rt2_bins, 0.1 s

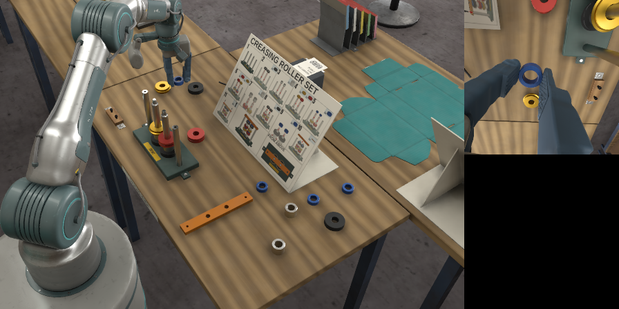R 632 362 148, 0 0 -100, -90 43 0, 32. Base. Camera -122 -680 1111, 49 50 -71, 72 -70 0

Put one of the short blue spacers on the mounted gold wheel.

0 112 120 137 127 129 134 191 128 128 128
